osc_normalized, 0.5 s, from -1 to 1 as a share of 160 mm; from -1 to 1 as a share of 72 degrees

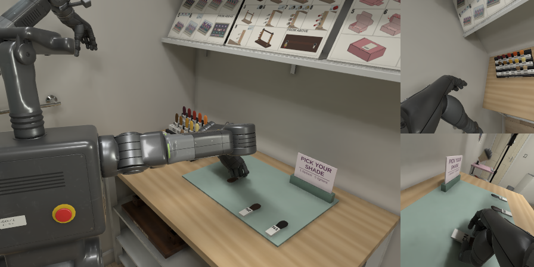R 264 -676 26, 10 -33 -94, -94 -34 2, 17, tips 17 25 107, 17 69 108, 7 44 74, -10 40 66, -21 39 59. L 511 -122 508, 7 -4 -100, -86 50 -8, 96, tips 15 12 123, 21 -106 124, 4 -106 125, -13 -107 122, -28 -104 102. Base. Camera -660 -179 650, 87 -30 -39, -31 -95 3

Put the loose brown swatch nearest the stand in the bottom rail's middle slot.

[0.005, 0.002, -0.101, 0.000, 0.000, 0.000, 0.66, 0.000, 0.000, 0.000, 0.000, 0.000, 0.000, 0.000, 0.000, 0.000, 0.000, 0.000, 0.000, 0.000, 0.000, 0.000, 0.002, -0.001, -0.001, 0.000, 0.000, 0.000, -1.00, 0.000, 0.000, 0.000, 0.000, 0.000, 0.000, 0.000, 0.000, 0.000, 0.000, 0.000, 0.000, 0.000, 0.000, 0.000, 0.000, 0.000, 0.000]
